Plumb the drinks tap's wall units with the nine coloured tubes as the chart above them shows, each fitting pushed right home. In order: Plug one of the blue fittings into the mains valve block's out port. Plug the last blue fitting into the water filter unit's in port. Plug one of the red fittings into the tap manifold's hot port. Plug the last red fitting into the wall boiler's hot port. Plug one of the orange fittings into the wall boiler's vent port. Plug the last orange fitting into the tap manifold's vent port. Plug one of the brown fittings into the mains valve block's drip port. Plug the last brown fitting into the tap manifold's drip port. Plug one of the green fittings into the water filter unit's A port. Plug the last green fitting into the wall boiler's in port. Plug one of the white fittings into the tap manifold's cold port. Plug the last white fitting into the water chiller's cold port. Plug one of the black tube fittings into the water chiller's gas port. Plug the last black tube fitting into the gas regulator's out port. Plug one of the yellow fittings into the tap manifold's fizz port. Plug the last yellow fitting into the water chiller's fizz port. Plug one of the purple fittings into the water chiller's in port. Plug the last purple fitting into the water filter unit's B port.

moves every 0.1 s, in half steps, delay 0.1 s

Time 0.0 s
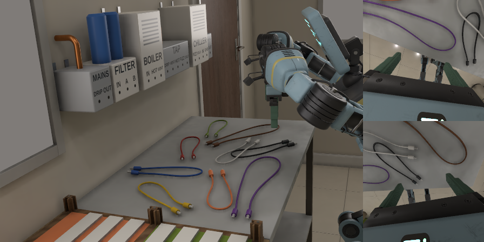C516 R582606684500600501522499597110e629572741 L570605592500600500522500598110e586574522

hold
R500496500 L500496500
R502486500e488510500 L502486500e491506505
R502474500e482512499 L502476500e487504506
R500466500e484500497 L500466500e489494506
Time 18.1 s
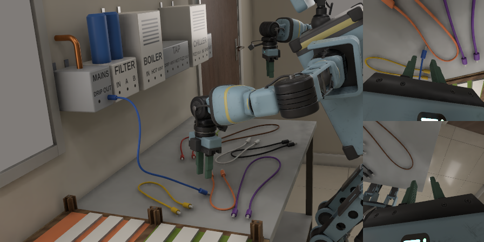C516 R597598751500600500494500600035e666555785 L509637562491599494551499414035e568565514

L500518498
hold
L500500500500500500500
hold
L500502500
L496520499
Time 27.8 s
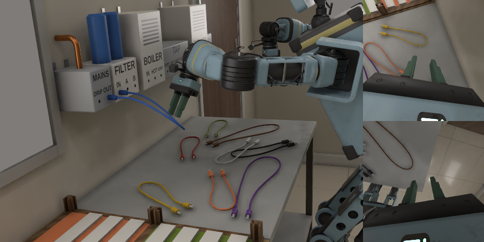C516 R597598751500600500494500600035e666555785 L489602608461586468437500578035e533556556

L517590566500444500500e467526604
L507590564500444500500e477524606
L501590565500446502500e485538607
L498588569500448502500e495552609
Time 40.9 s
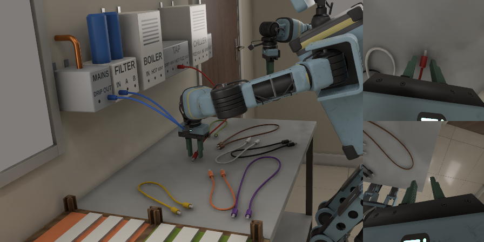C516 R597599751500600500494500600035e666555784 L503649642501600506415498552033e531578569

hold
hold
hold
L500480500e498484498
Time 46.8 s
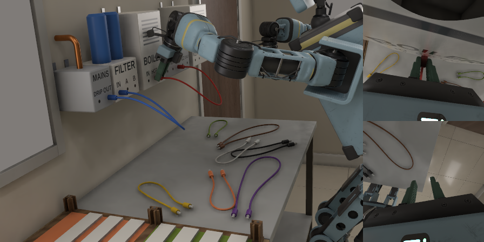C516 R597599751500600500494500600035e666556785 L475569630456588518539500592015e534545556

hold
L502500500500502500520
L500500502
hold
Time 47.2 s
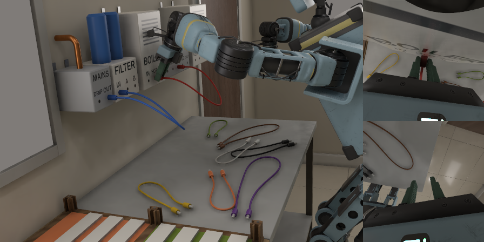C516 R597599751500600500494500600035e666556785 L475569630456588519539500592031e535545556

hold
hold
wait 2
L511488494
L527478486e512486480
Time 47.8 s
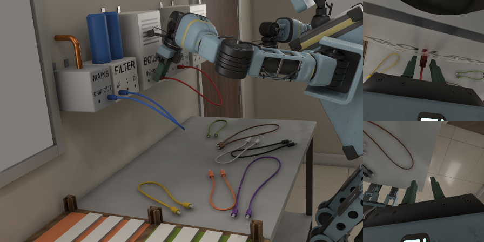C516 R597599751500600500494500600035e666556785 L475569630456588519539500592035e535545556

L548466472500506500500
L563470456502514500500
L552510438502526502500
L532556424502534502500
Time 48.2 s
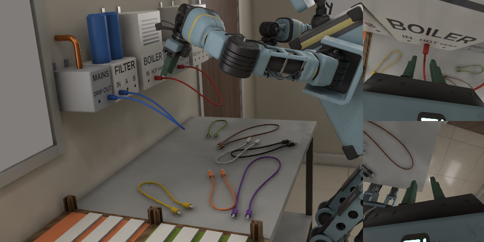C516 R597599751500600500494500600035e666555785 L486563623457587523546500589035e541545543

L523584425502538502500
L528592436502540502500
L533598451502538502500e561538430
L539602462502538502500
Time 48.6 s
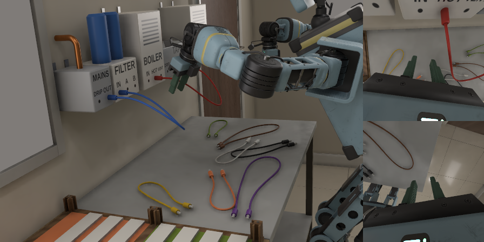C516 R597599751500600500494500600035e666556784 L491579609462586534567500574035e550555528

L542604469504538501500
L543608475504538501500
L544608479504538503500
L546608482502540502500
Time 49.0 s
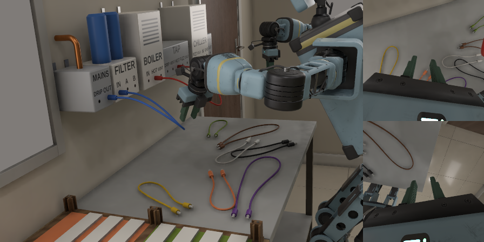C516 R597599751500600500494500600035e666555784 L501605601474584547587500549035e565562516

L546608484502540500500
L543608485504538501500
L537598486504532501500
L530584489502526500500
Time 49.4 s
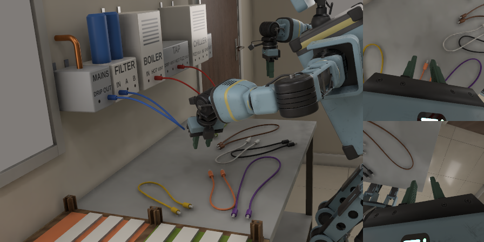C516 R597599751500600500494500600035e666555784 L510626598487583554597500525035e568565514

L521560496500516500500
L511538498500508500500
L502518500
hold
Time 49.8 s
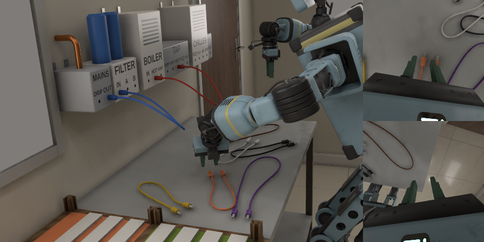C516 R597599751500600500494500600035e666555784 L515640597494583556599500511035e567567514

L500500500
hold
L502502500
L504518503506498501500
L507534505510498502500
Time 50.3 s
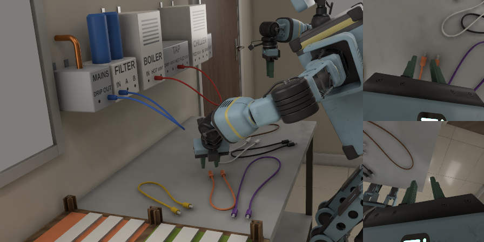C516 R597599751500600500494500600035e666555784 L515642597493581558599500512035e567568514

L505538507508498501500
L503532507
L500522502
L500512500
